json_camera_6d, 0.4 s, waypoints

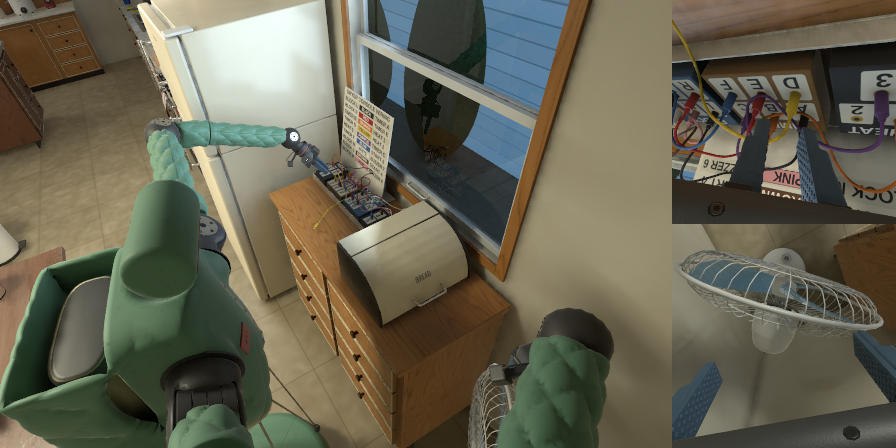R 335 307 673, 9 73 68, -29 -63 72, 110. L -47 -240 1758, 70 57 43, 1 -61 79, 24. Base. Camera 1142, -9 -73 -68
{"right": {"position": [0.335, 0.307, 0.673], "rotation": [-0.952, 0.264, -0.154, -0.292, -0.635, 0.715], "gripper": 0.110}, "left": {"position": [-0.047, -0.240, 1.758], "rotation": [-0.715, 0.549, 0.433, 0.007, -0.613, 0.790], "gripper": 0.024}, "base": [0.000, 0.000, 0.000]}

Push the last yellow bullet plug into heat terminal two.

{"right": {"position": [0.336, 0.307, 0.674], "rotation": [-0.952, 0.263, -0.154, -0.292, -0.635, 0.715], "gripper": 0.110}, "left": {"position": [-0.058, -0.243, 1.709], "rotation": [-0.833, 0.535, 0.140, -0.179, -0.500, 0.847], "gripper": 0.024}, "base": [0.000, 0.000, 0.000]}
